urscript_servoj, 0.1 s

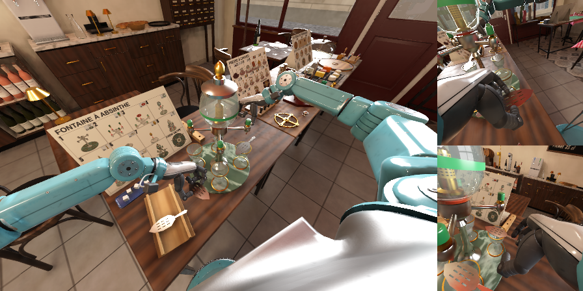R joints 66 65 -59 79 114 -58 -13, 544 -338 179, -18 47 -87, 93 38 1, 25, tips 16 19 107, 17 75 108, 6 43 74. L joints 77 23 -88 101 91 -46 14, 366 -70 127, -46 -19 -87, -41 91 2, 21, tips 17 -21 107, 17 -71 108, 6 -44 67. Torso joints 280. Base. Camera 149 -36 573, 60 -30 -74, -45 -89 0
servoj([1.1596, 1.1308, -1.0287, 1.3707, 1.9975, -1.0168, -0.2319]) # right
rq_move(188) # right
set_thumb([0.016, 0.019, 0.107]) # right
set_index([0.017, 0.075, 0.108]) # right
set_middle([0.006, 0.043, 0.074]) # right
servoj([1.3475, 0.4060, -1.5403, 1.7654, 1.5898, -0.8070, 0.2390]) # left
rq_move(199) # left
set_thumb([0.017, -0.021, 0.107]) # left
set_index([0.017, -0.071, 0.108]) # left
set_middle([0.006, -0.044, 0.067]) # left
set_torso([0.280])
set_base([0.000, 0.000, 0.0000])

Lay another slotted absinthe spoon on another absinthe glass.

rq_move(187) # right
set_thumb([0.016, 0.019, 0.106]) # right
set_index([0.016, 0.075, 0.108]) # right
set_middle([0.006, 0.044, 0.073]) # right
servoj([1.3652, 0.4054, -1.5652, 1.8325, 1.3740, -0.7478, 0.5671]) # left
rq_move(208) # left
set_thumb([0.016, -0.023, 0.106]) # left
set_index([0.017, -0.067, 0.107]) # left
set_middle([0.006, -0.044, 0.066]) # left
